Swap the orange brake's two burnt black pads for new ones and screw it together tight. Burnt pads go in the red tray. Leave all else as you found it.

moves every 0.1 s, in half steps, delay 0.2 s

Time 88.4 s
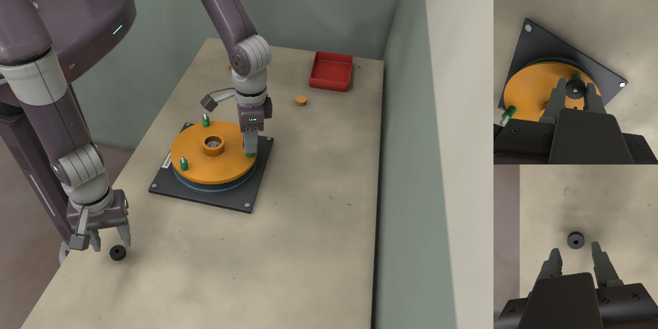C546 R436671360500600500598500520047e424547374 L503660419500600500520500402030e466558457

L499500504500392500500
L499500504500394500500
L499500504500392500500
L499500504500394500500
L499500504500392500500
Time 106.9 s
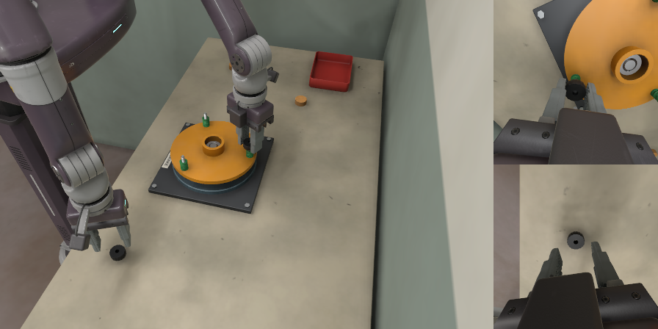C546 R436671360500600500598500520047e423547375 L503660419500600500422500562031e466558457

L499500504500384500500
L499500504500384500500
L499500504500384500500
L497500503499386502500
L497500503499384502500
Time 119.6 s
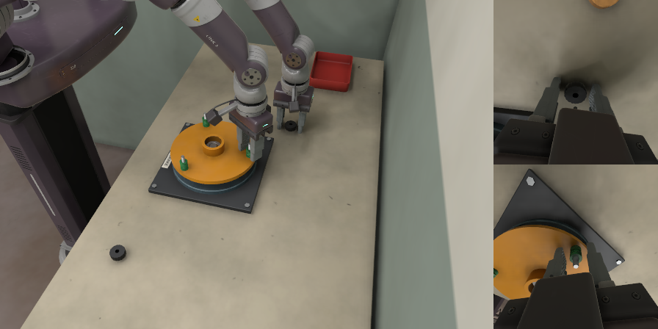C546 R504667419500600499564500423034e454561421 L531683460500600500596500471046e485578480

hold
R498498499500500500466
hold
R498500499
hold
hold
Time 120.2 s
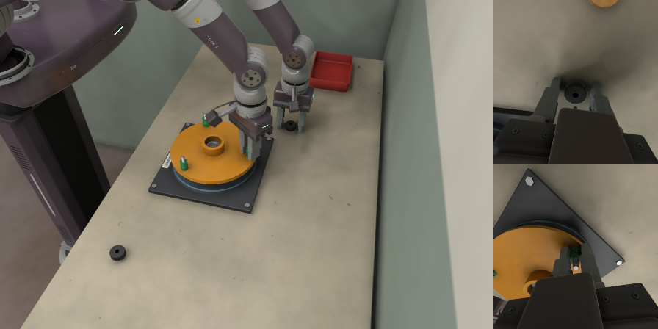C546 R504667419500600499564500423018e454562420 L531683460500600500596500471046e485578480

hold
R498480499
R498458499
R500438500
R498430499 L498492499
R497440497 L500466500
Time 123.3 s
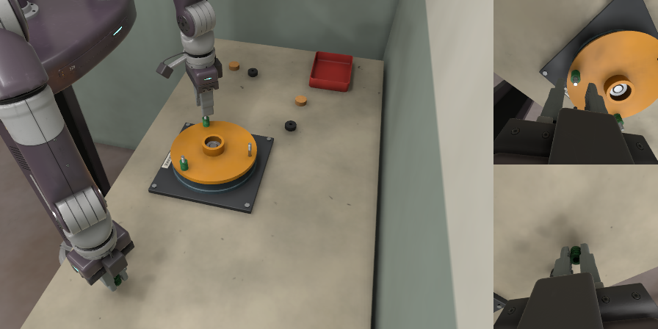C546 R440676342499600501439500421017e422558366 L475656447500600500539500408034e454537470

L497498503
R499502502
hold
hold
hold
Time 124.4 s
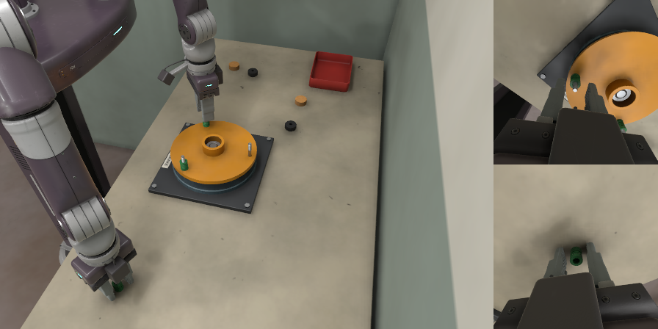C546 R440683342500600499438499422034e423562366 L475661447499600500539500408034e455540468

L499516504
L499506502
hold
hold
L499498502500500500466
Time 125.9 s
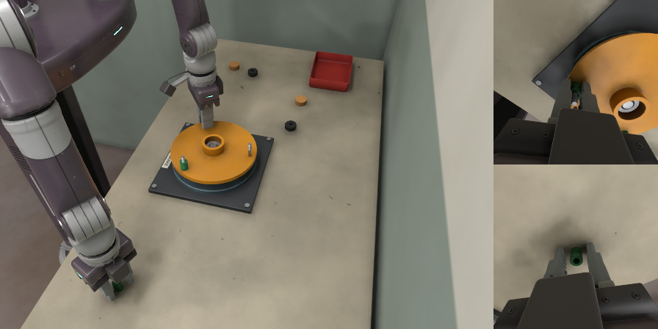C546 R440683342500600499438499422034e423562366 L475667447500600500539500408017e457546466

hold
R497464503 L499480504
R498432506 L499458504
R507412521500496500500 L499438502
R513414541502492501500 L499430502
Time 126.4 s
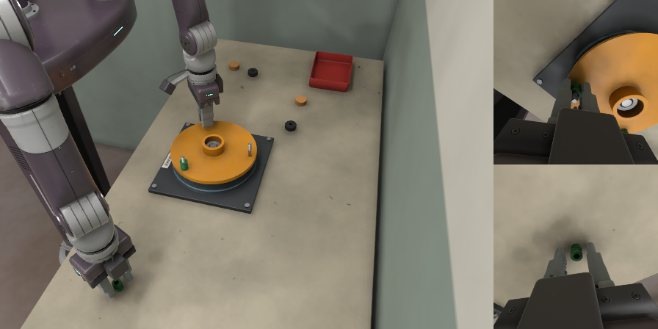C546 R440678342500600499438499422034e423559366 L475665447500600500539500408017e457545466

R524426563502488501500 L500440506
R530442579500488500500 L507454512
R535456591500488500500 L527464537
R535464595502488501500 L546470565
R536472600502488501500 L557484587
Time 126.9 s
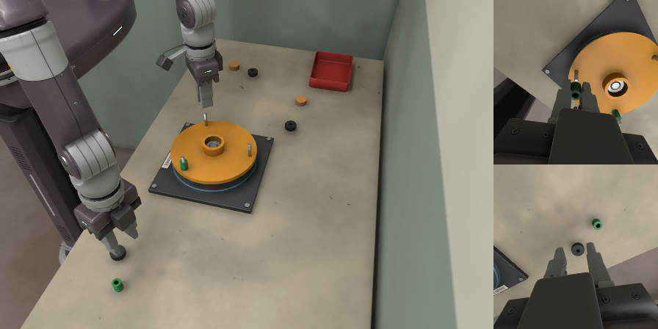C546 R446660356500600499444499417034e423542378 L476651448500600500539500408017e452534472

R536478600502488501500 L562498596
R538484602502488501500 L565510600
R536488600502488499500 L566516598
R536492600502488499500 L566520598
R536496600502488501500 L564524597
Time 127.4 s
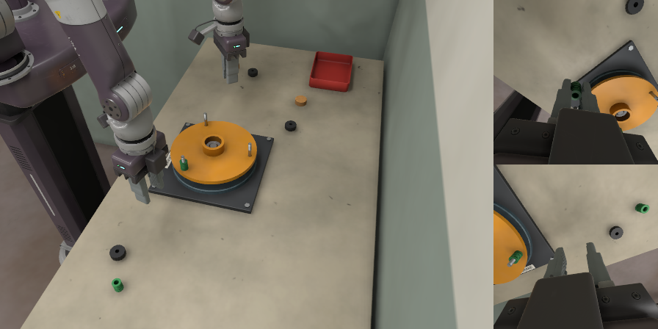C546 R455654378499600499452499412034e428534395 L491649468499600499539499408017e460532486

R535502595502488501500 L564528597
R533506588502488499500 L565534595
R526508570502488499500 L563540595
R517508550502488499500 L560544590
R507504527 L557552585
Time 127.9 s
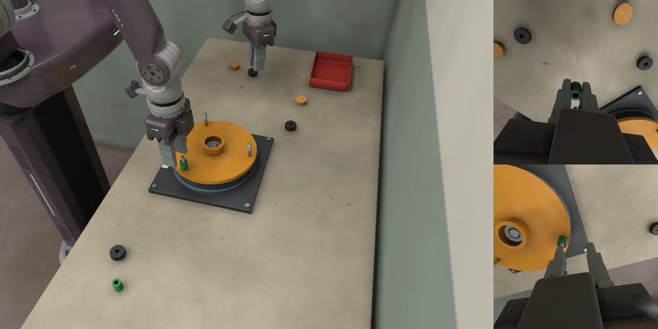C546 R465654405500600499463499407034e434534410 L510656495499600499539499408017e473539500

L552562579
R498500499500500500500 L542576564
L529582546
L514568525
L502548507
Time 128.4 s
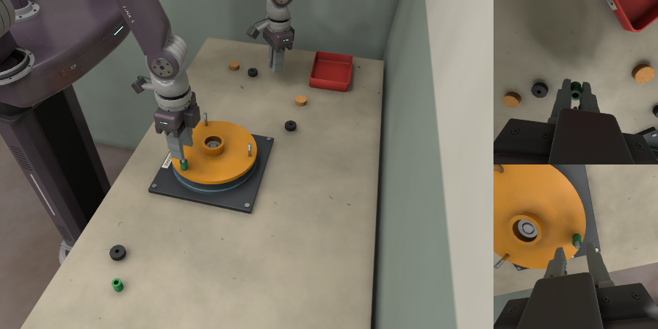C546 R467655410500600499467499406034e436536414 L524673514499600499539500408017e484556513

L496528499
L497518497
L498508499
L498508499
hold
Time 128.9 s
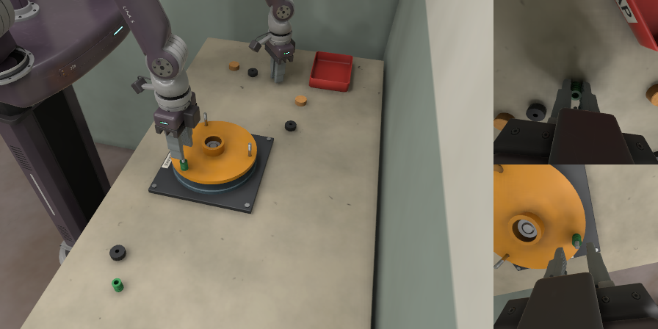C546 R467655409500600500467500406034e436536414 L525682516500600500539500408017e487567515

hold
hold
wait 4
R499520498 L498508499500500500517
R499542496
R499552498
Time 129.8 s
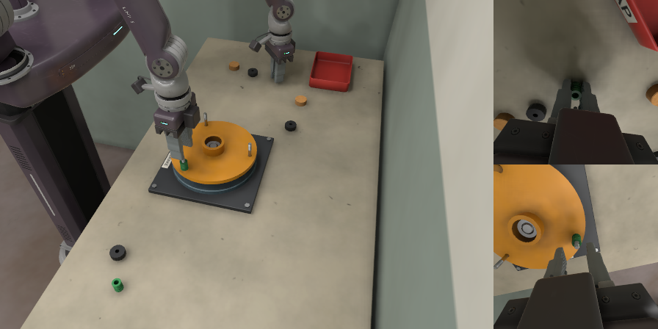C546 R467655409500600500467500406034e436536414 L525682516500600500539500408017e487567515

R496546499
R496532501
R496516499
R498504499
R498500499 L496498499
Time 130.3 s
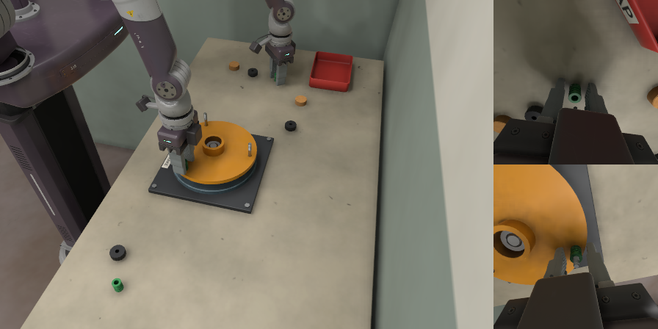C546 R467667409500600500467499406034e441545413 L525683516499600500539500408034e487568515

hold
R498500499500500500467
hold
hold
hold
hold
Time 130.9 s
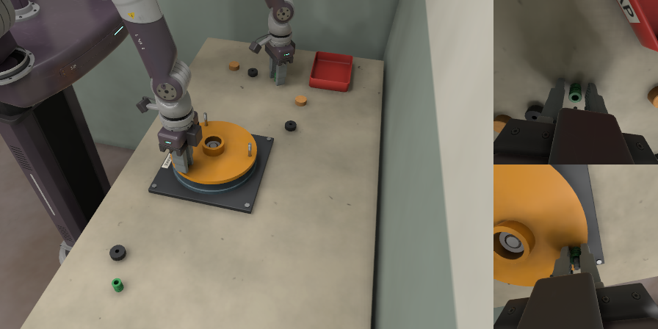C546 R467667409500600500467499406017e442545413 L525683516499600500539500408034e487568515

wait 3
R497500497 L497498497
L497498495
hold
R496500499
hold
R496496499 L496492499
R496480499 L496466499
R498460499 L497434495501502498538
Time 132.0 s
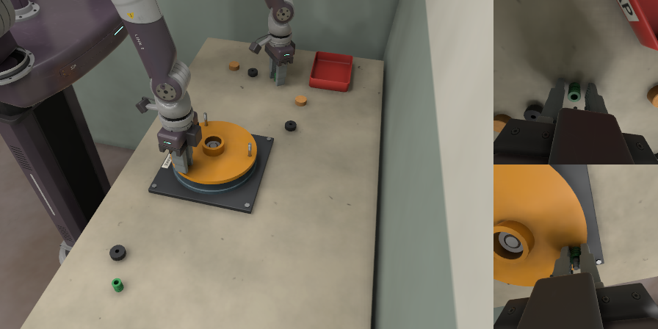C546 R467667409500600500467500406017e442545413 L525683516499600500539500408034e487568514

R498440499 L488418476501508498500
R496430499 L474418451500514500500
R495440496 L464432428499516502500
R493456488 L459448411499518502500
R479466465 L455464402500520500500
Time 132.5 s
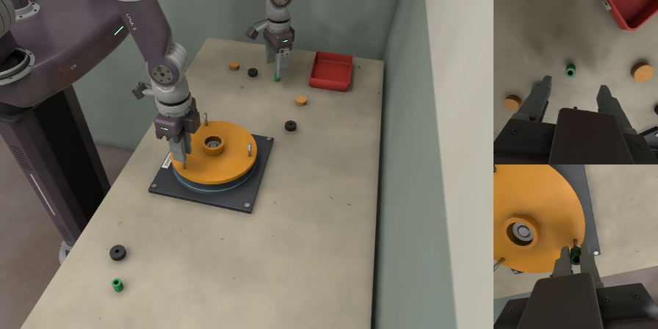C546 R467656409500600499467499406017e436537413 L522668511500600500534500406072e483554511

R461470441 L454472400500520500500
R447482423 L451476401498518501500
R441498415 L450480399498518501500
R440510412 L452484399500518500500
R440516410 L452486399500518500500
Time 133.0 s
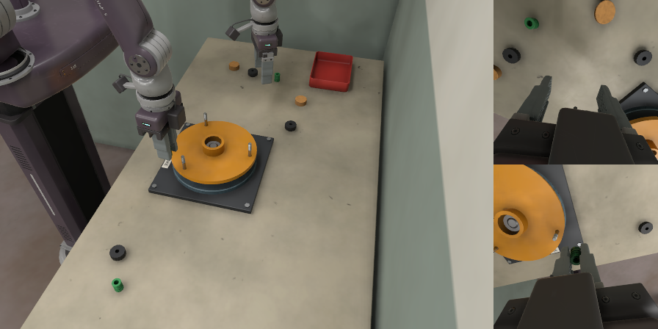C546 R460648398500600500467500406017e428529407 L511659487500600500519500402072e475543496

R442520411 L452490399498520501500
R441524413 L452492399498520501500
R441528415 L452494399498518501500
R442534417 L451496401498518501500
R444540418 L451498401498518499500
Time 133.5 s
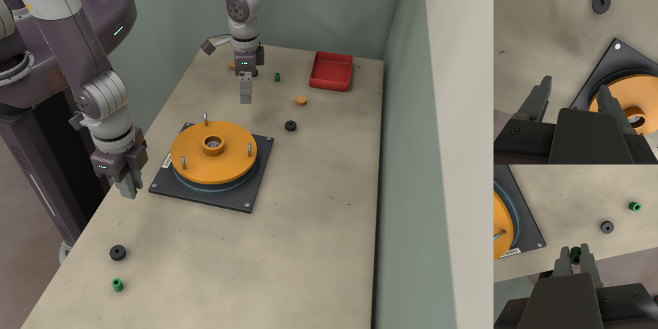C546 R445652375500600500467500406017e422531392 L499656462500600500502500400072e466540480

R446544420 L451500401498518499500
R449552423498500499500 L453504402499520502500
R453562431 L457506409499520502500
R463572446 L466508430498518501500
R475576464 L474508453498518499500
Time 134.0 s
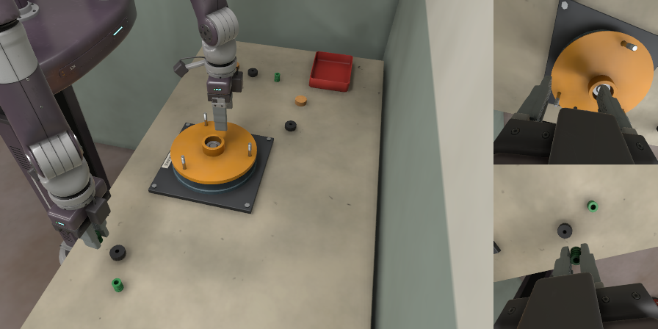C546 R431663354500600501467501406017e416541374 L486656436500600500486500401072e458543465

R486564484 L486504475498512499500
R495544496
R497528503
R499518504
R499508502
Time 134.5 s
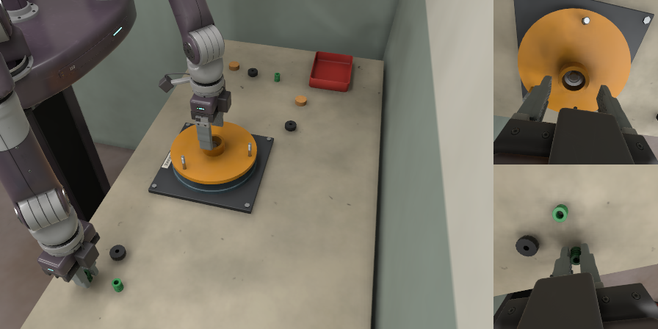C546 R425679345500600500467500406017e414556364 L481657424500600500474500403072e455546459

hold
hold
hold
hold
L499498504
L501498504
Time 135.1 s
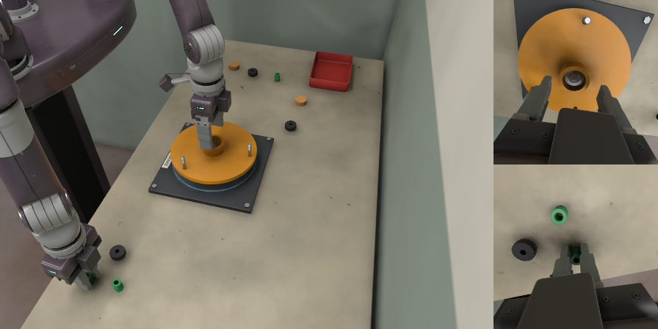C546 R425682345500600500467500406017e415558363 L481657425500600500474500403072e455546459

hold
hold
hold
R499504502500500500517 L499516504
L499534504
L499542504
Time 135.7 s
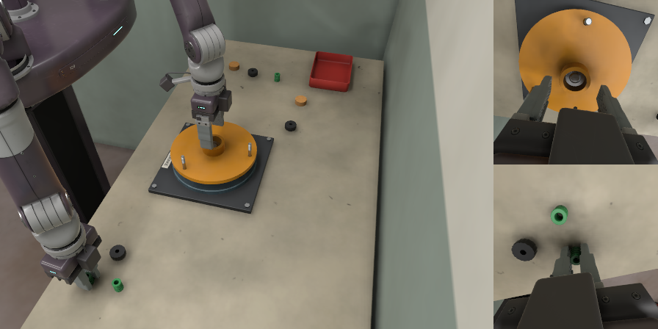C546 R425682345500600500467500406017e415558363 L481657425500600500474500403072e455546459

R499496502 L499538504
L497526503
L497514503
hold
L499500502
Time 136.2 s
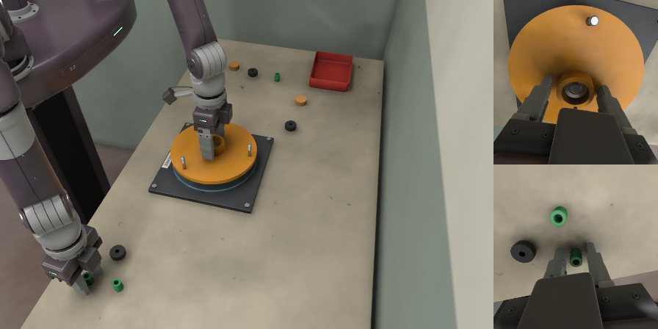C546 R425683345500600500467500406034e415559363 L481667425500600500474500403072e457553457

L499500502500500500460
L499500502500500500460
L499498504500500500460
L499498502498500499490
L499498502498500499490
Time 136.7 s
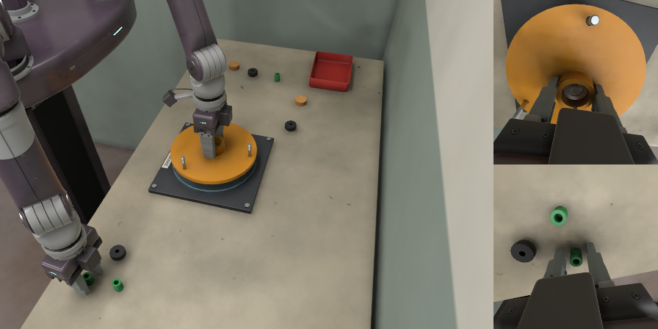C546 R425683345500600500467500406034e415559363 L481668425500600500474500403053e457553456

L498498501500500500490
hold
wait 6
R499496504
hold
R499498504
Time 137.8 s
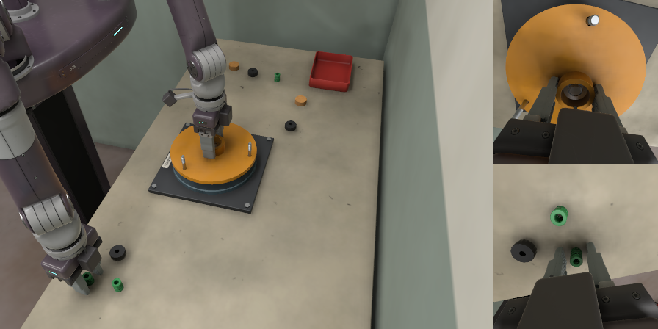C546 R425683345500600500467500406034e415559363 L481668425500600500474500403054e457553456

hold
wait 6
R499464502 L499472504
R503430505500498500521 L499444504
R514414525 L499414502498500499500
R526418549500496500500 L499402504
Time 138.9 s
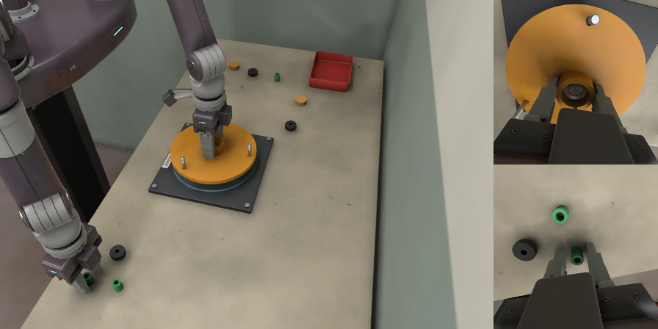C546 R425682346500600500467500406034e415556364 L481668425500600500474500403054e457553457

R542430566500496500500 L501416504
R551444577500494500500 L504440514
R557458585 L511456534
R559466587502496501500 L521458560
R559470592502494501500 L528470585
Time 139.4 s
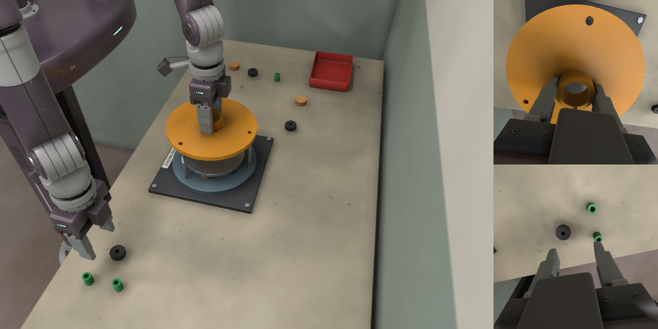C546 R432663355500600499470499405055e418539378 L481649426500600500474500403054e453539463

R559474592502494499500 L530490600
R561478592502496499500 L531504604
R561484592502496499500 L531512602
R561488592502494499500 L530522600
R561490592502494499500 L531528598
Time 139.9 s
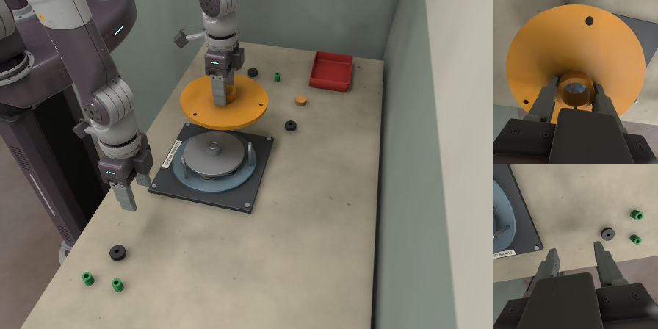C546 R450655379500600499474499403055e426533394 L489644447500600499474499403054e456533475

R561494592502496501500 L529534596
R563500593500496500500 L528540593
R562506590501494498500 L523552588
R560512590502494499500 L521560579
R557520585502496499500 L517572559
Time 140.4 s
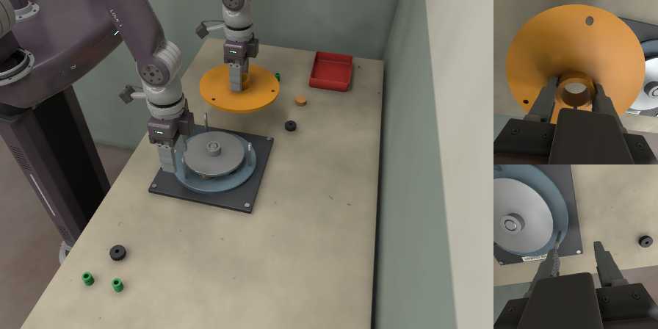C546 R466653403499600499479499402055e434534410 L497654472500600499474499403054e466537487

R551526577502496499500 L511578541
R539526559502494499500 L502572521
R526522541 L498554506
R511514522 L494536498
R500504506501498498500 L494522498
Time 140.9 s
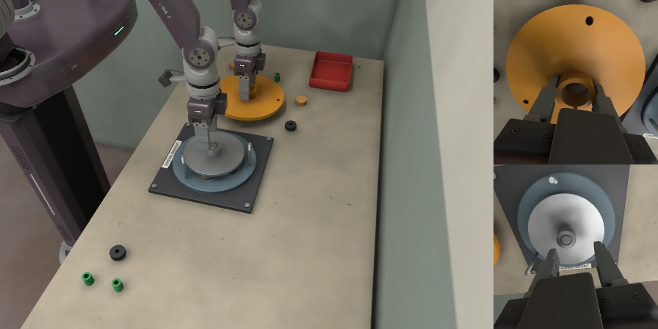C546 R481658423499600499483499401055e443542422 L502674485499600499474499403054e477552493

L496508499
hold
hold
hold
hold
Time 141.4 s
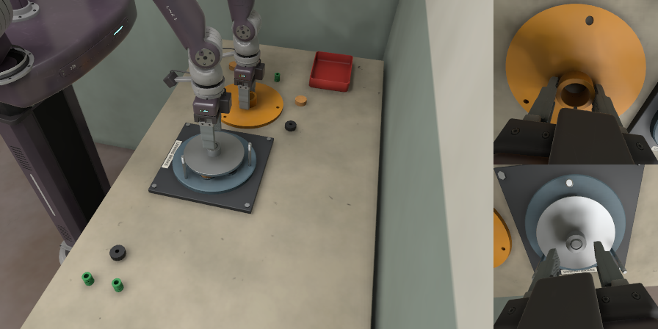C546 R482660425500600499485499401055e444545424 L502680485500600500474500403054e479557492

hold
R499498498
hold
hold
hold
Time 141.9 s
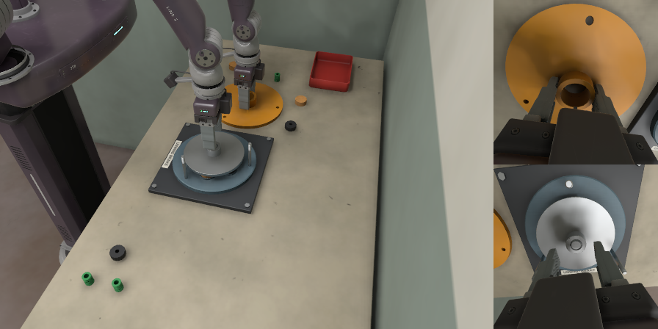C546 R483660425500600499485499401055e444545424 L502680485500600500474500403054e479557492

R498516499 L498506499500500500518
R498532499
R498542499
R498538499
R496528499
R496514499
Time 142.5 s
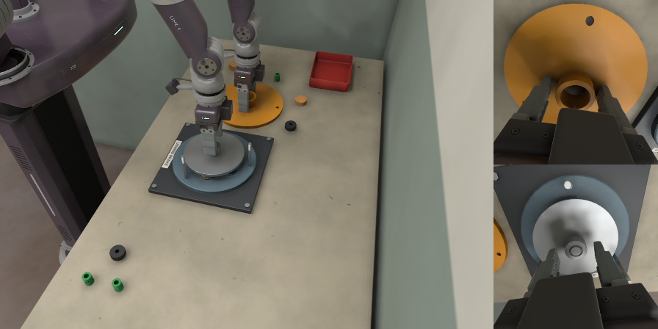C546 R483666425500600499485499401055e447549424 L502681485500600500474500403072e479558492

hold
hold
R498498501500500500460
R498500501500500500460
R498500499500500500460
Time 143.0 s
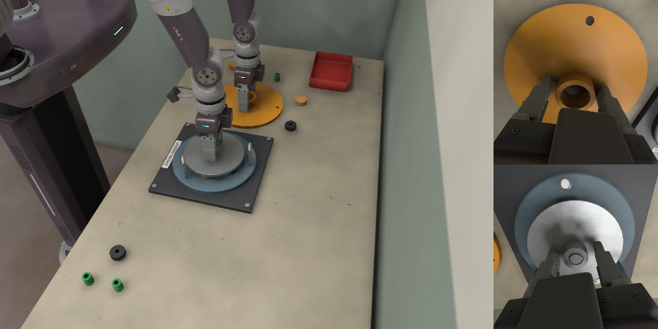C546 R483670425500600499485499401055e448552424 L502681485500600500474500403072e479558492

hold
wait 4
L497500497
hold
hold
hold
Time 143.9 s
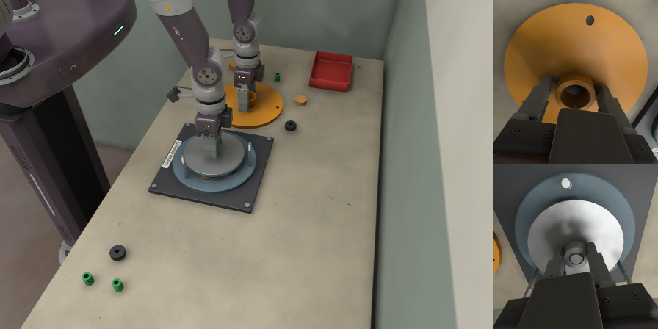C546 R483670425500600499485499401036e448552424 L501681485500600500474500403072e479558492

R498470499 L499466498
R498438499 L497432495500502500500
R498404499 L494408477498510499500
R498386499 L485406458500520500472
R501406496 L480418432500524500500
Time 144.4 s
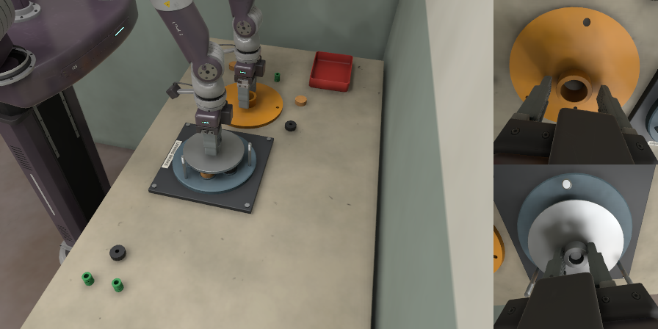C546 R483666425499600500485499401036e446548424 L502674485500600500474500404072e477552492

R506438487 L477436411500524500500
R510462457 L475452397499524502500
R521466425 L477462392499526502500
R522482400 L473470389500526500500
R523500390 L469476387498526499500
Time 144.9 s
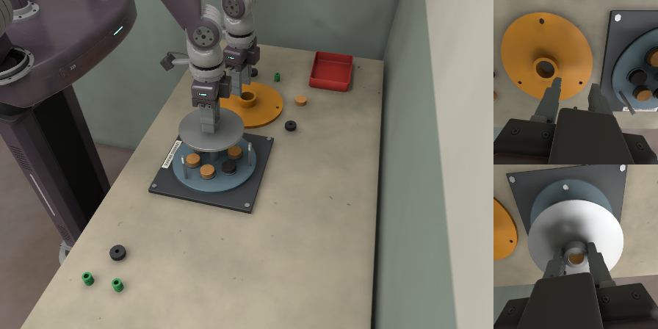C546 R483648423499600499485499401036e439536422 L497657470500600500458500409044e466539483

R523512388 L467482387498526499500
R523520390 L469486389498526501500
R524526394 L472494392498526501500
R522534398 L474500401498526499500
R524542401 L477504419498526499500
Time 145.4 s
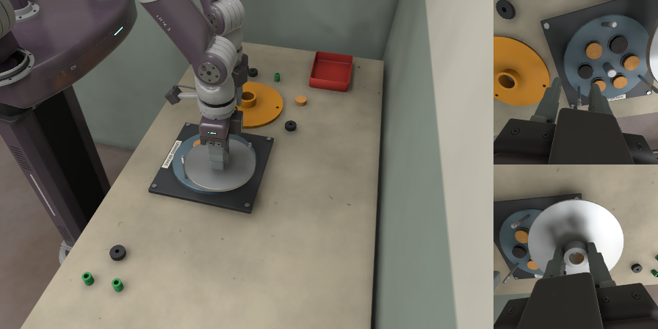C546 R489649396499600500485500401036e443542406 L490651441500600500438500422044e458539468

R520552408 L483506443498524499500
R516566428 L489504472498516499500
R511576447
R505568474
R502550492
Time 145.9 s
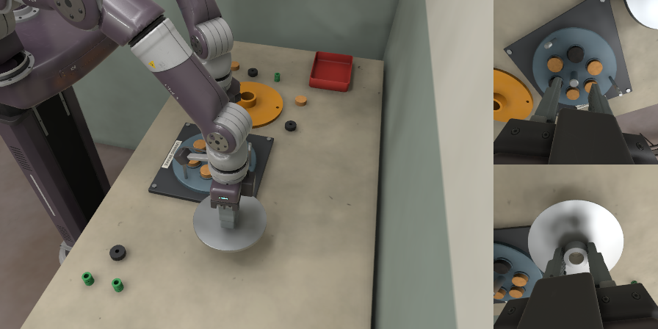C546 R495665369499600500485500401036e448561391 L485652420500600500422500438044e455545458

R499534502
R499520504501500498500
R499506504
R499498504
L499498502
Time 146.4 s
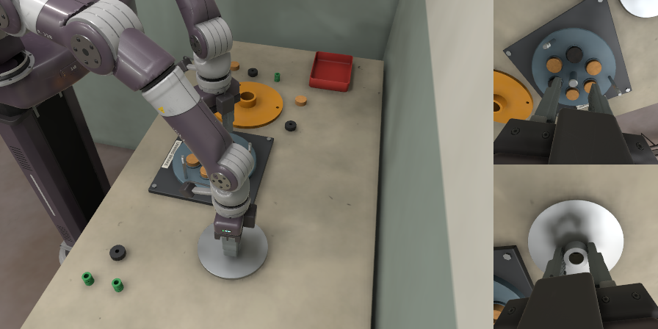C546 R495680365499600500485499401036e450574388 L485652420500600500421500438044e455545459

hold
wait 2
L501498504
L500498506
hold
hold
